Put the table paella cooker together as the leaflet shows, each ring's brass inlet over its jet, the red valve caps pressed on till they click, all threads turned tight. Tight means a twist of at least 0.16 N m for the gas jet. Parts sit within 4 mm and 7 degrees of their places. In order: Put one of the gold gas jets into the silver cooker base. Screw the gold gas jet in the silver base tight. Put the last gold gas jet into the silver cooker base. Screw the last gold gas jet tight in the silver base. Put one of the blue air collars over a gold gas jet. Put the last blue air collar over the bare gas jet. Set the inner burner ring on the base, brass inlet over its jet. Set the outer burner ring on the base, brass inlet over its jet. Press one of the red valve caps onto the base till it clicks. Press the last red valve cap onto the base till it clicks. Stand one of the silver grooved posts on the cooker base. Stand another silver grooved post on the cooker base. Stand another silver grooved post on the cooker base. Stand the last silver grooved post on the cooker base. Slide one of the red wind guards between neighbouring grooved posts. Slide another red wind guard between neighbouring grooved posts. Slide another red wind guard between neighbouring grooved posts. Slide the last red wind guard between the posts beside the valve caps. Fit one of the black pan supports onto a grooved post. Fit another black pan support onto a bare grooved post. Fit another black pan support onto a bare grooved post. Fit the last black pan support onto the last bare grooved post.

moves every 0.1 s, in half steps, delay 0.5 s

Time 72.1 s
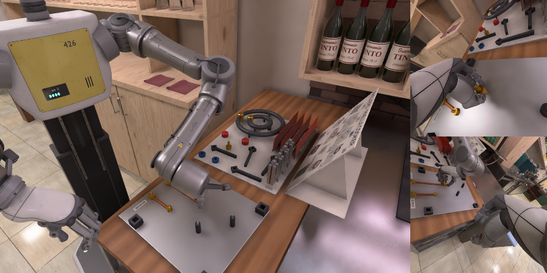C535 R429615327500600500600500505038t514524634i525578635m506578635r489578631e316573312 L488661388500600501511501401024t515469634i526428636m506431635r489453561e504576438

L499494502
hold
hold
hold
L503502503498464499500t500499500i500502500m500502500e501502502
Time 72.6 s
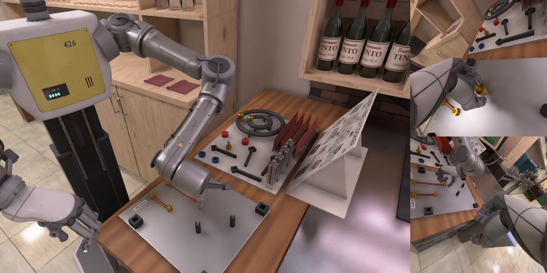C535 R429615327500600500600500505038t514524634i525578635m506578635r489578631e316573312 L488660388500600500511500401033t515474634i526425635m507425635r489457570e504576439

L505504504498426499500t500498500i500501500m500501500
L505504505498404499500t500491499i499505499m500504499r500500498
L502502507500404500500t500499500i500501500m500501500r500500501
L503498505499404502500t500498500i500502500m500502500r500500501e521508552
L501498504499408502500t499503501i500498501m500499501
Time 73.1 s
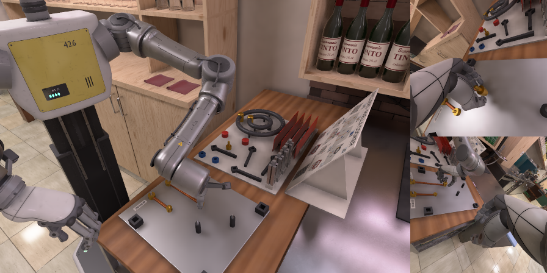C535 R429615327500600500600500505038t514524634i525578635m506578635r489578631e316573312 L488660388500600500512500401032t515474634i526425635m507425635r489457571e504575439

L499496504499440502500
Li500499500
L499498502
hold
Lt500498500i500502500m500502500
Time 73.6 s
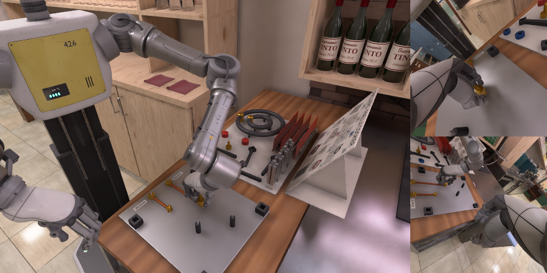C535 R429615327500600500600500505038t514524634i525578635m506578635r489578631e316573312 L489660388501600500580499441025t515470634i526429635m507428635r489457571e508577448

Lt501495500i500505500m500505500
Lt501495500m500505500
Lt501495500i500505500m500505500
Lt501496500i500499500m500500499
Lt500499499i500502499m500502499
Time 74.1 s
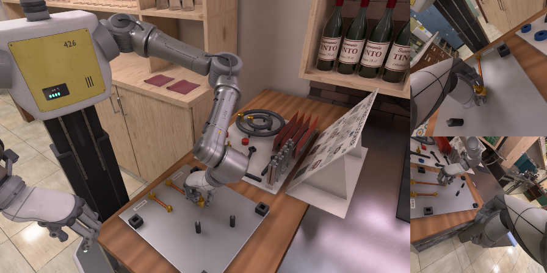C535 R429615327500600500600500505038t514524634i525578635m506578635r489578631e316573312 L489660388500600500590500456028t515471634i525428635m507427635r489457572e510578454

Lt501492497i499506498m500506497r500500498
Lt501484494i498511497m499511496r500500497
L499498502498502499500t502479493i498512496m499513495r500500497
L498498501498518499500t502480493r500500497
L498500501500536500500t501482494i498510497m500510496r500500497
L498500499500546500500t501481493r500500497
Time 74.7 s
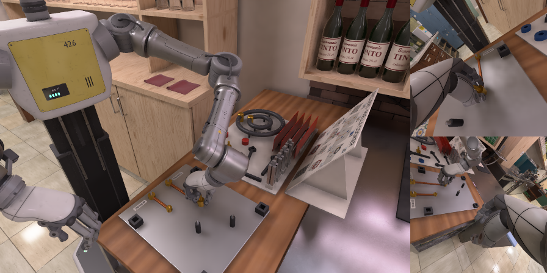C535 R429615327500600500600500505038t514524634i525578635m506578635r489578631e316573312 L489660388500600500590500456019t516466634i526431635m507430635r489457571e510578454

L498498499500548500500t501480493i498510497m500510496r500500497e485494458
L498498501501548498500t501480493r500499497
L499498504501548498500t501480493i499512496r500499497
L499498504501548498500t501480493r500499497
L499500504500550500500t501480493r500499498
